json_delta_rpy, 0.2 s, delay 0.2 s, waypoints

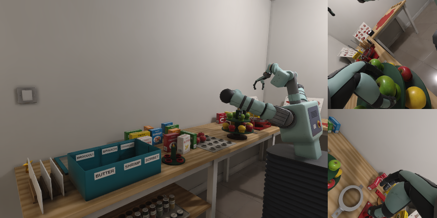R 454 -300 413, 0 0 -100, 100 0 0, 51, tips 12 7 104, 18 71 105, 4 71 105. L 444 -9 196, 0 0 -100, -1 100 0, 45, tips 13 -9 104, 18 -66 105, 3 -67 106. Base. Camera -306 1463 479, 75 -64 -15, -65 -76 1

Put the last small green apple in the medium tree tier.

{"right": {"position": {"x": 0.3, "y": -0.1, "z": -0.2}, "grip": 0.65, "thumb": {"thumb_x": 0.1, "thumb_y": -0.7, "thumb_z": 0.0}, "index": {"index_x": 0.0, "index_y": 0.2, "index_z": 0.0}, "middle": {"middle_x": -0.7, "middle_y": 0.0, "middle_z": -0.1}}, "left": {"position": {"x": 0.5, "y": 1.7, "z": -1.1}, "rotation": {"roll": 0.2, "pitch": 0.4, "yaw": 0.2}, "grip": 0.38, "thumb": {"thumb_x": -1.0, "thumb_y": -13.0, "thumb_z": -1.0}, "index": {"index_x": -0.9, "index_y": 8.2, "index_z": -1.0}, "middle": {"middle_x": 0.3, "middle_y": 5.0, "middle_z": -1.6}}, "base": {"forward": 0.1, "left": 0.8, "turn_left": -0.1}}
